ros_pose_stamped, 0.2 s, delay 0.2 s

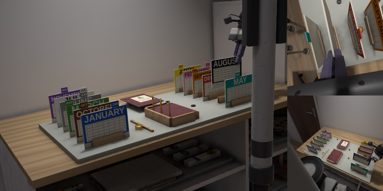R 672 -38 168, -14 37 -92, 95 32 -2, 3. Base. Camera -604 544 418, 95 -16 -26, -18 -98 -8
pose: {position: {x: 0.6718, y: -0.0383, z: 0.1683}, orientation: {x: -0.573, y: -0.794, z: -0.112, w: 0.171}}
gripper: {position: 0.0026}
base: {forward: 0.0000, left: 0.0000, turn_left: 0.000}

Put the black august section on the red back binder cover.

pose: {position: {x: 0.6533, y: -0.0104, z: 0.2177}, orientation: {x: -0.645, y: -0.707, z: -0.106, w: 0.269}}
gripper: {position: 0.0000}
base: {forward: -0.0001, left: 0.0001, turn_left: 0.000}
